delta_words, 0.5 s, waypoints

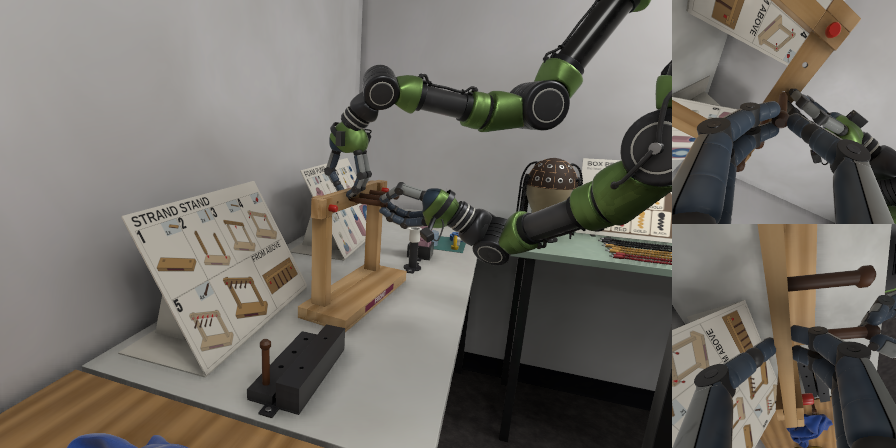R 30 175 972, 0 100 0, 86 0 -50, 10, tips 0 -14 144, 12 13 146, -12 12 146. L 116 192 920, -86 3 52, -28 -87 -41, 6, tips 0 11 144, 12 -12 146, -12 -12 146. Base. Camera 442, 1 25 97, 100 -3 0

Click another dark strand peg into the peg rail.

R down 1 tipaway 0 close 10t500522489i500483492m500479490 L left 9 away 5 close 6t500488495i500513495m500511495 B500500500
